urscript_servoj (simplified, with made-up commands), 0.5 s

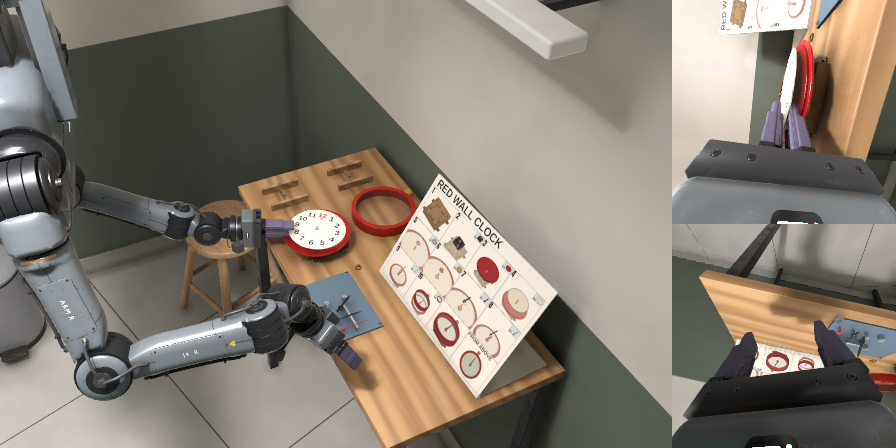R joints 5 22 3 96 -47 -64 21, 539 -339 104, 48 -4 -87, -42 87 -26, 80. L joints -10 -6 -6 76 -5 18 80, 531 111 58, 98 -18 -8, -8 2 -100, 10. Torso joints 587. Base. Camera 293 -1189 1279, 20 71 -68, 96 -27 0
right: servoj([0.0855, 0.3765, 0.0444, 1.6757, -0.8202, -1.1156, 0.3671])
right: rq_move(37)
left: servoj([-0.1796, -0.1102, -0.1044, 1.3349, -0.0958, 0.3104, 1.4045])
left: rq_move(227)
set_torso([0.587])
set_base([0.000, 0.000, 0.0000])

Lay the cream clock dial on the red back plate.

right: servoj([0.1811, 0.0805, 0.3316, 1.6317, -1.1968, -1.5178, 0.3618])
left: servoj([-0.3384, -0.0927, -0.0978, 1.5386, -0.0902, 0.1936, 1.4034])
left: rq_move(119)
set_torso([0.588])
